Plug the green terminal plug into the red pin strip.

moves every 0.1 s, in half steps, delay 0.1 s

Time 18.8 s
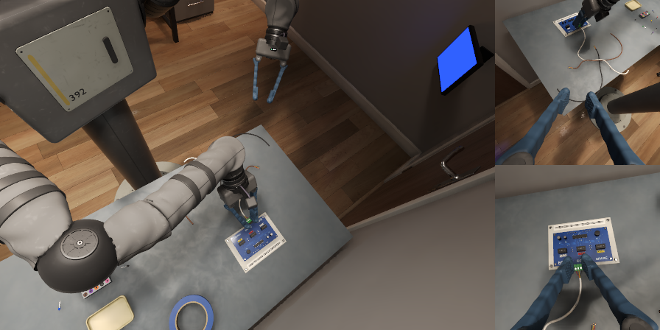C563 R526683291534583456420501440014e454600259 L532650383491577437401500514030e495566487

hold
hold
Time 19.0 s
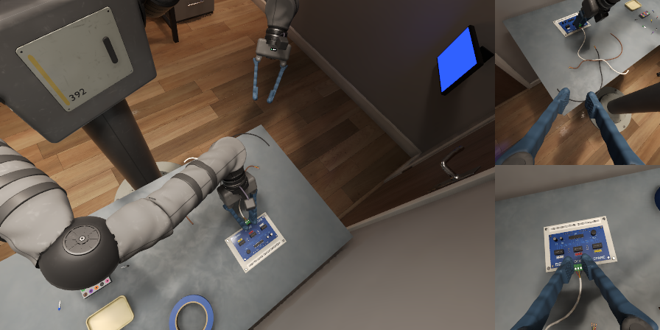C563 R526684290532583455418500442014e454599260 L532650383491577437401500514030e495566488

hold
R502500495
R505500488e503488501
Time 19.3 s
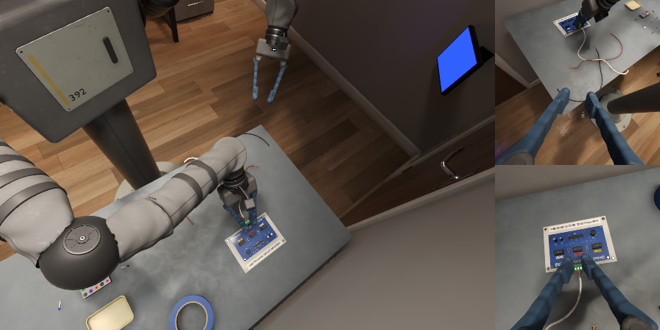C563 R526684290532583455418500443014e455599260 L532650383491577437401500514030e495566488

R510502481e503484501
R514502475498502501500e504482503
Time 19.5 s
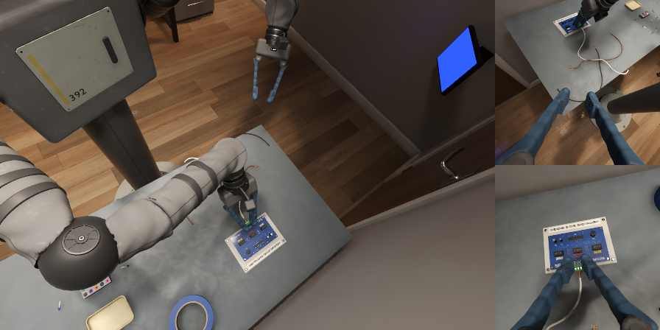C563 R526684289532583455418500443014e455598260 L532650383491577437401500514030e495566488

R514504475e503486501
R513506477e503486501
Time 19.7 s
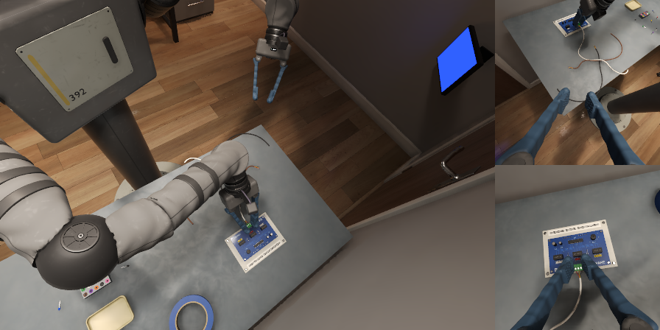C563 R527684287532583454418500443014e455597260 L532650383491577437401500514030e495566488

R510506484e504486503
R508506489e504486503
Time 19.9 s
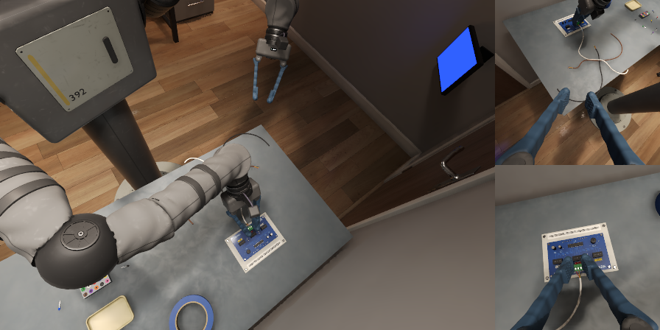C563 R528685285531583454418500443014e455596261 L532650383491577437401500514030e495566487

Re504490503
hold
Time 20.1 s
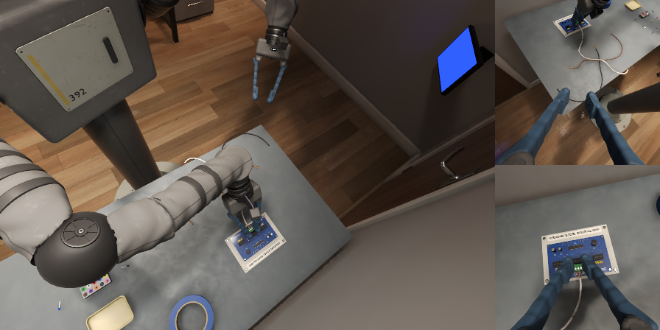C563 R529685285531583454418500443014e455595261 L532650383491577437401500514030e495566488

hold
hold
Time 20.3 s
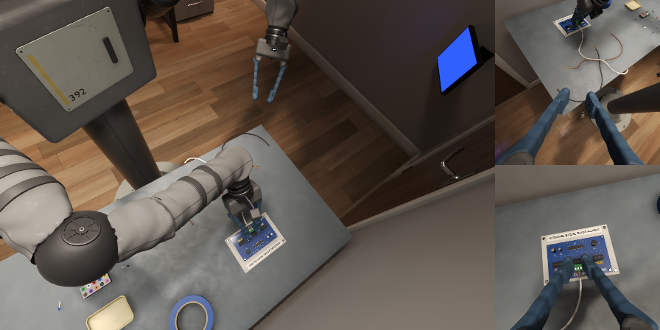C563 R529685284531583454418500443014e456594261 L532650383491577437401500514030e495566488

R500502500
R500504500e502492504
R500506500e505488506
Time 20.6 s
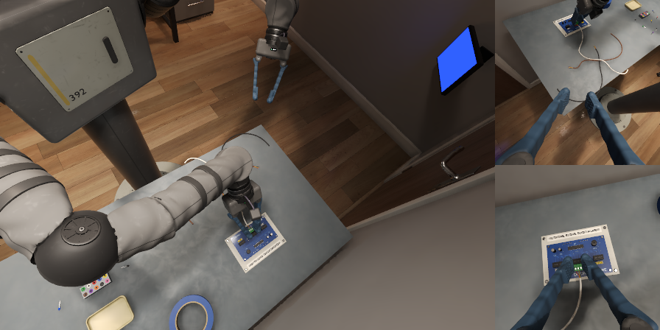C563 R529686284531583454418500443014e456594261 L532650383491577437401500514030e495566488

R502508499e506486508
R500512500e505494506
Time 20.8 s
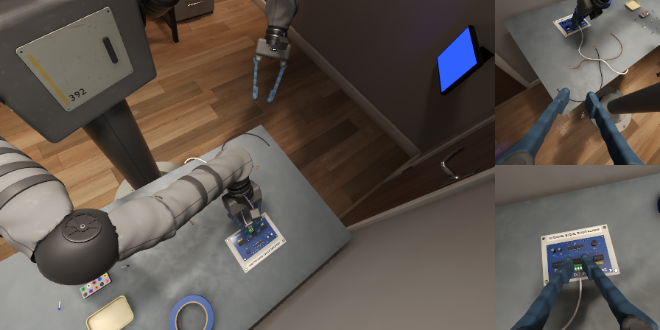C563 R529686284531583454418500443014e456593262 L532650383491577437401500514030e495566488

R500514500499500498500
R500518500
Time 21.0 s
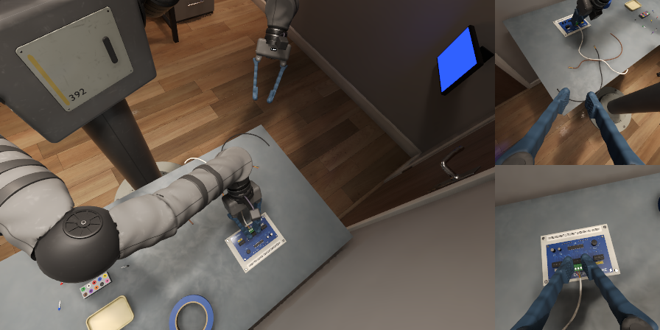C563 R529686284532583454418500443014e457592263 L532650383491577437401500514030e495566487

R500522500496500497500
R500524500
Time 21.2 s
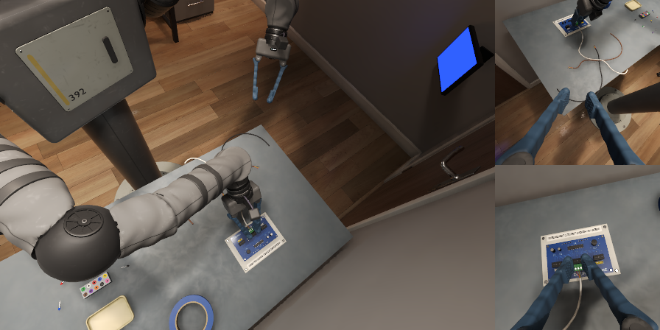C563 R529687284532582453418500443014e457592263 L532650383491577437401500514030e495566487

R500526500496500497500
hold
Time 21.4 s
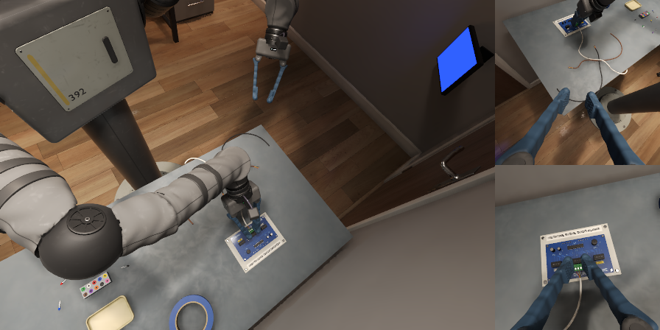C563 R529688284533581452418500443014e457593263 L532650383491577437401500514030e495566488

hold
hold
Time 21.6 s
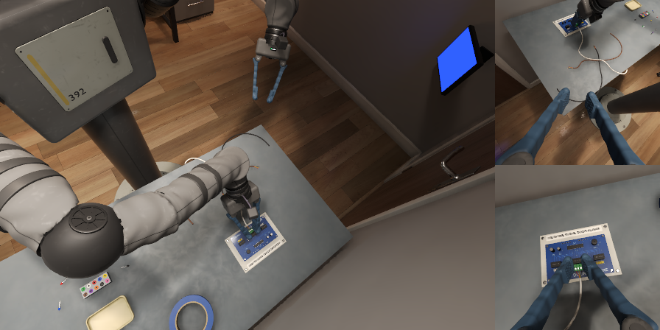C563 R529688284534581451418500443014e457593264 L532650383491577437401500514030e495566487

R500518500
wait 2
R500512500
R500508500
R500502500
R500498500
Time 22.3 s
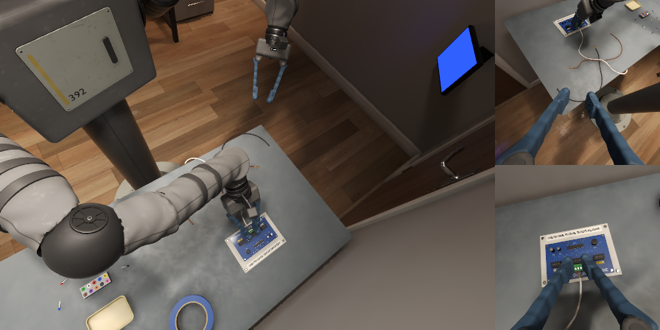C563 R529688284534581451418500443014e457593264 L532650383491577437401500514030e495566488

hold
hold
hold
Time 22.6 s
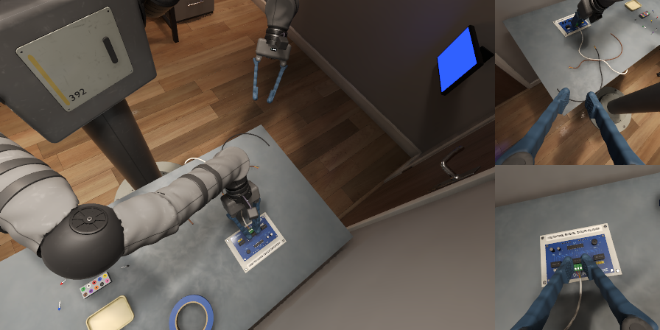C563 R529688284533581452418500443014e457593263 L532650383491577437401500514030e495566488

R500496500500500500510
R500496500500500500509
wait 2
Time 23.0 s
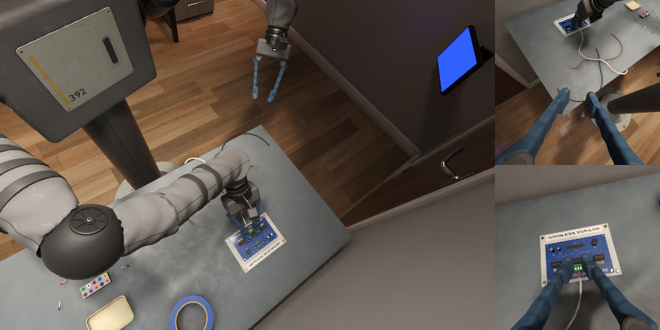C563 R529688284533581452418500443023e457593263 L532650383491577437401500514030e495566488

hold
hold
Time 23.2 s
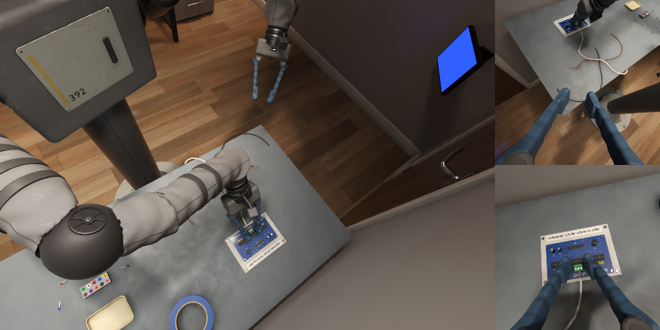C563 R529687284533581452418500443023e457593263 L532650383491577437401500514030e495566487

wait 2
R500492500
R499480503
R495458507
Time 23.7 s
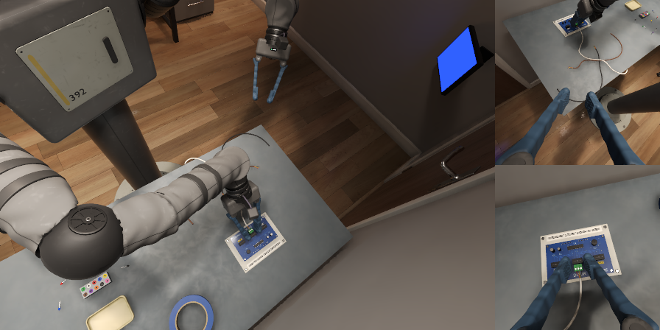C563 R529687284533581452418500443023e457592263 L532650383491577437401500514030e495566487

R489436517
R481414528
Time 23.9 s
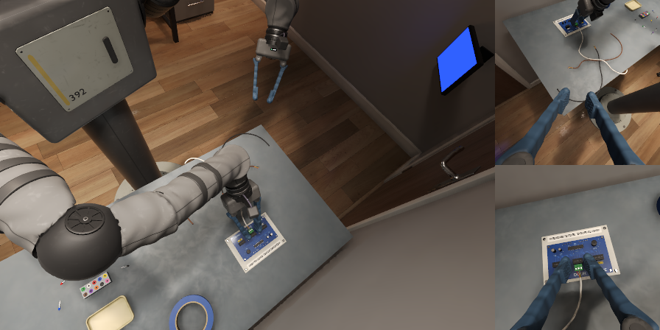C563 R529685285533581452418500443023e457591263 L532650383491577437401500514030e495566488

R474400536
R474402536
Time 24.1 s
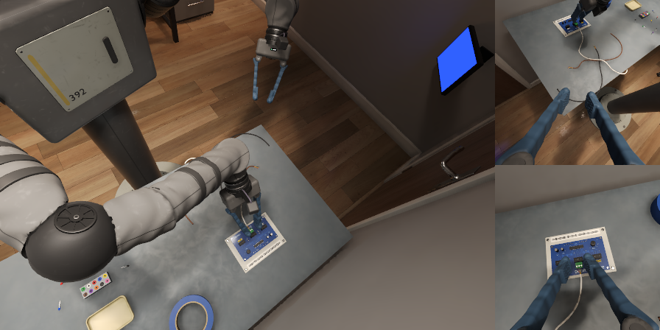C563 R527677287534581452418501443023e457583263 L532650383491577437401500514030e495566488

R477416533
R484446522
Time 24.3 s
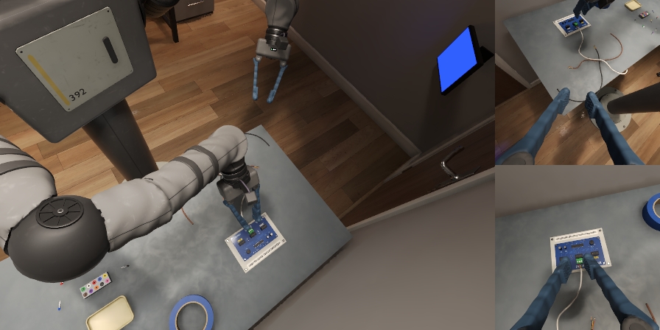C563 R525670289534581452418501443023e456580263 L532650383491577437401500514030e495566488

hold
R497490504
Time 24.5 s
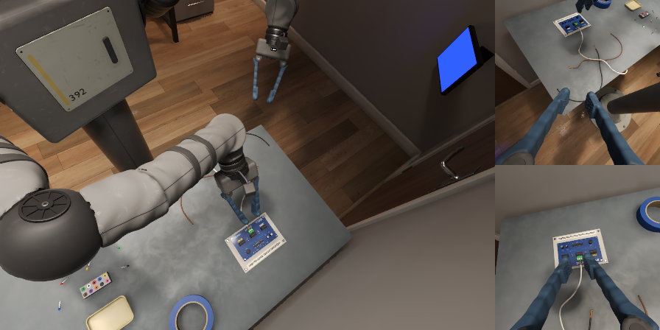C563 R524664292534581452418500443023e456575263 L532650383491577437401500514030e495566488

hold
hold
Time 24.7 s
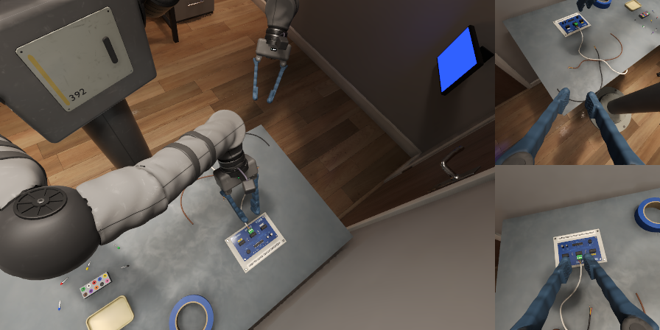C563 R523664292533581452418500443023e456575263 L532650383491577437401500514030e495566488

hold
hold
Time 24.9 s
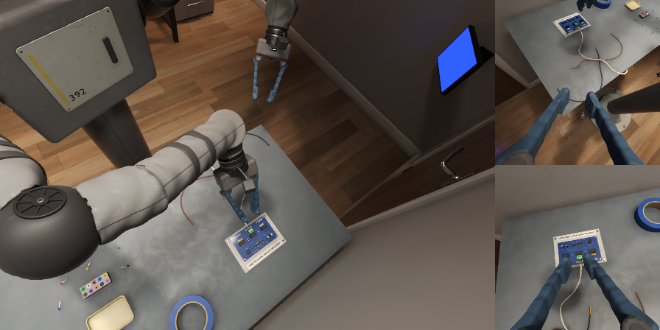C563 R523664292533581452418500443023e456575263 L532650383491577437401500514030e495566488

hold
hold
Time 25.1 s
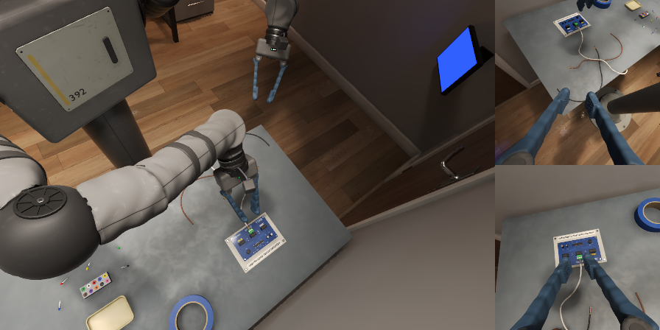C563 R523664292533581452418500443023e456575263 L532650383491577437401500514030e495566488

hold
hold
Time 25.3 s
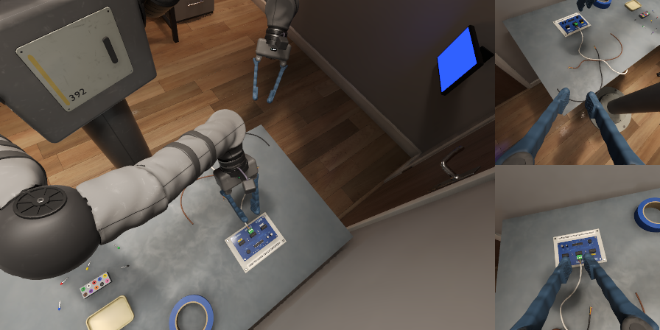C563 R523664292533581452418500443023e456575263 L532650383491577437401500514030e495566488

hold
hold
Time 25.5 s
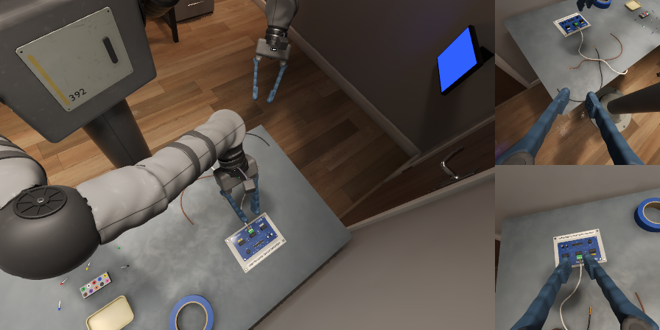C563 R523664292533581452418500443023e456575263 L532650383491577437401500514030e495566487

done
